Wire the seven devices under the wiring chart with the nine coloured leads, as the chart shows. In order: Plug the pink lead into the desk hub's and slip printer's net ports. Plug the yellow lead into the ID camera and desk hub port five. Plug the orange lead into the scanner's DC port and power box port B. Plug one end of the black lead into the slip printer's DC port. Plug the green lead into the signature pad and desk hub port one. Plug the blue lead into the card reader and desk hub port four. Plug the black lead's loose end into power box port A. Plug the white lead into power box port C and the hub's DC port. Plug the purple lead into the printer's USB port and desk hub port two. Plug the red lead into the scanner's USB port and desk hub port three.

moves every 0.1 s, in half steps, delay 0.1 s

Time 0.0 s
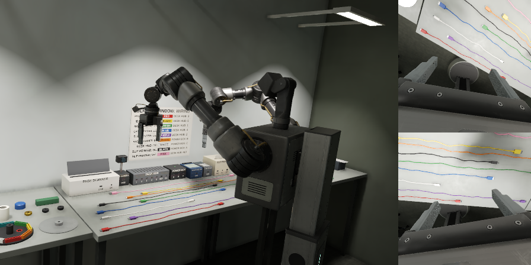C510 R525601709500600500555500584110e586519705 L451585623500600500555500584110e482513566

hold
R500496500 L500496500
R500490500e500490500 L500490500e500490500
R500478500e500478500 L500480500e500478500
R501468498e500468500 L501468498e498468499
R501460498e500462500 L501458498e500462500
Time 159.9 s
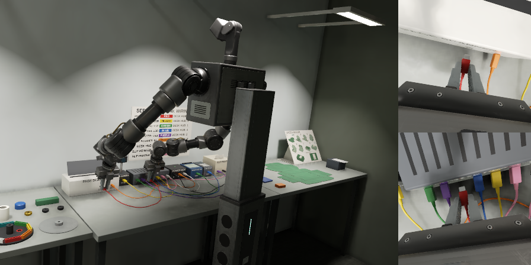C510 R444663717481595525579500562016e530592714 L391663666481595525579500562016e425582590

R500500503 L498500504
R494500508 L493500510
R490500512 L490498515
R490500512 L490498512
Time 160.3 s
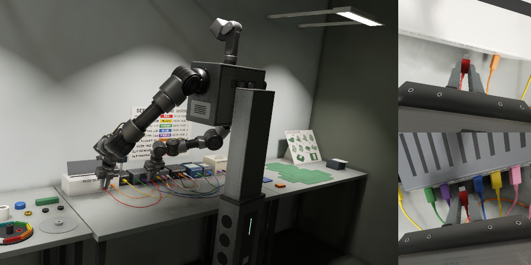C510 R444663718481595525579500562016e529592715 L390663666481595525579500562016e425582591

R491500511 L491500511
R493498510 L493500510
R493498510 L493500512
R488500514 L490500515
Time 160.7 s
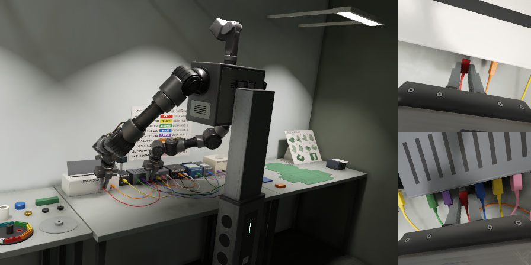C510 R442663720481595524579500562016e527591715 L388663669481595524579500562016e424582593

R485500519 L487500518500500500500
R482500522 L482500522
R482500522 L482500522
hold
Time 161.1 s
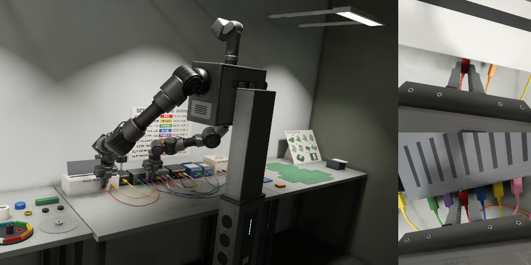C510 R441663721482595524579500562016e525590715 L388663670482596523579500561016e424581597

hold
R496500507 L496500507
R501500499 L501500499
R503500497 L503500497
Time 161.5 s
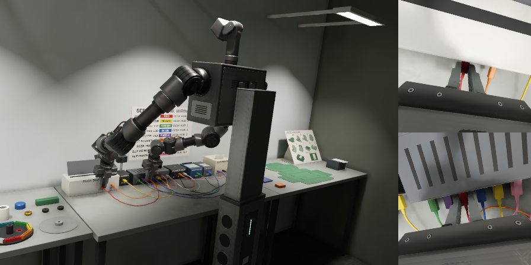C510 R441663721482596524579499562016e525590715 L387663670482595523579500562016e424582597

R503500497
hold
hold
R500500500500500500510 L500500500500500500510
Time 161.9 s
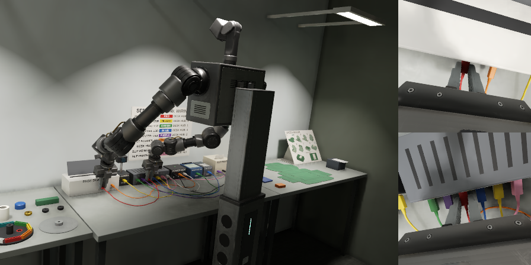C510 R441663721481595524579500562016e526590715 L387663670481595524579500562016e424582595

R500500500500500500508 L499500501500500500508
hold
R501498501 L500500503
hold
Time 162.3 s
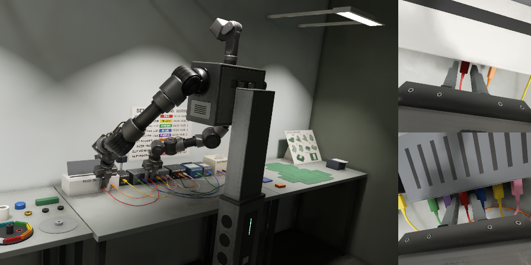C510 R441663721481595525579500562024e526590715 L387663670481595524579500562024e424582596

hold
R500500500
hold
hold
R507482499 L503488497
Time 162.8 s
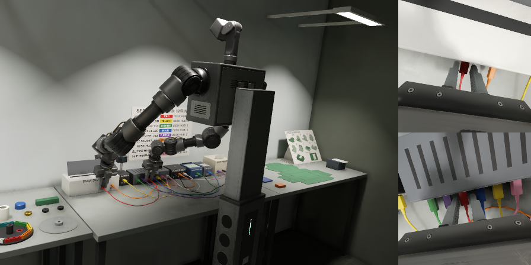C510 R441663722481595525579500562024e526590715 L387663670481595524579500562024e424582596

R520466501501500501500 L509474497
R542452510507500504500 L520460498e492492486
R559452519510500507500 L530456502
R546468514508500506500 L523468504
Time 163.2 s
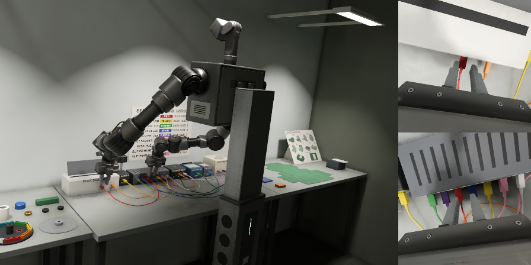C510 R446656723479594527579500562024e533593718 L390657670481595524579500562024e423581594

R522488506
R506496503501500501516e509502497 L501498501500500500516
R528486515506500503500e535506520 L514486506
R564470528511500509500 L535468511501500501500
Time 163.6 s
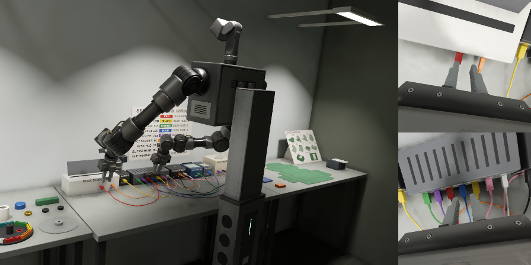C510 R451652724476592530579500562024e540596722 L392654671481595524579500562028e423581593

R591462541515500510500 L553456519503500503500
R599462544514500512500 L559458525503500503500
R596468547512500510500 L557464526503500503500
R592472546510500507500 L554470526
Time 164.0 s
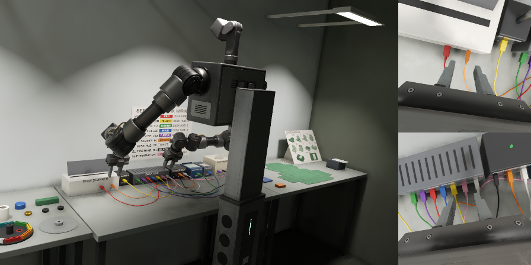C510 R469645732469587538578500562040e555595736 L402646674479594526578501562040e425582593

R590472547508502506500 L554472526504500502500e505508526
R593474547507502504500 L554472529e492496527
R596476550506500503500 L558474530503500503500e479486530
R596478550504500502500 L560474532503500503500e476482539
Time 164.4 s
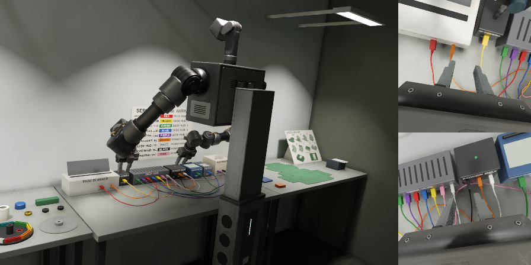C510 R487639741466583543579500562040e570587755 L413640680477593529578500562040e426583597

R594482551 L561478530503502503500e476482544
R590482550499500499500 L557480529504502502500e480478549
R577488538497500497500 L547484524e483482546
R559490527497500497500 L536488518501500501500e490486539
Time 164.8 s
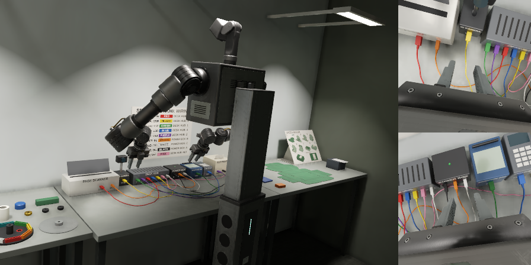C510 R505636751466583543579500562040e588577765 L425636686476592531579500561040e421580606

R543492523497500497500e586538422 L529492514e492488535
R537494522496500498500e586560381 L526494514501500501500e488482534
R530492521496500498500e564574349 L526494514e485480533
R530492524e536578319 L522494512e486480532
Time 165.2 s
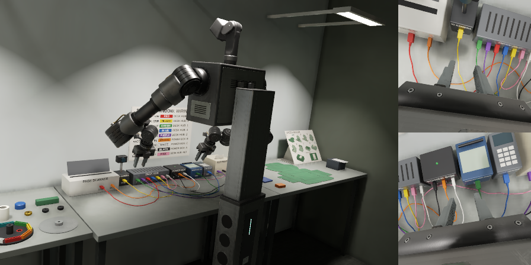C510 R514634755467585541578501562040e607584749 L431634689474591532579501562040e419577613

R530494526497500497500e497574298 L521498511501500499500e491484528
R533496529499502496500e456562295 L519498512503500500500e492484527
R536498527499502496500e420544315 L519498512e493484531
R537500525499502496500e399526348 L519498512501500501500e493482534
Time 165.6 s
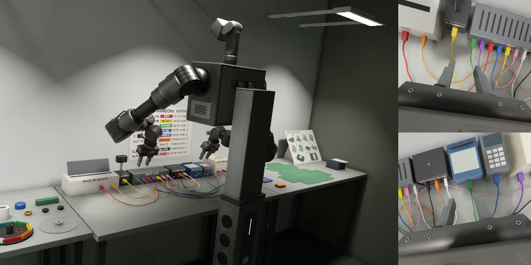C510 R521633759469587538578501562040e607600707 L436633692474591533579500562040e417573619

R542504527496502496500e377512380 L522502512e496484534
R547510530493502493500e370502416 L528506515501500501500e500486535
R537514522493500496500e407498459 L524508514e502492528
R519510512497500497500e468500495 Le501496513
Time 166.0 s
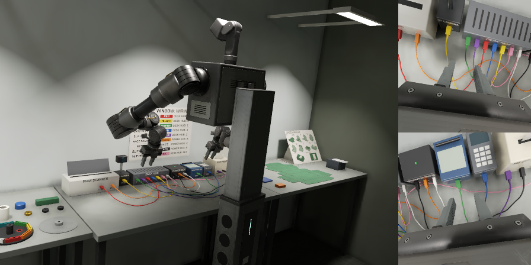C510 R530634764473590535579500562040e581603678 L440634694473590534579500562040e416570626

R504502504e504502507
Re515502508
hold
L500500500
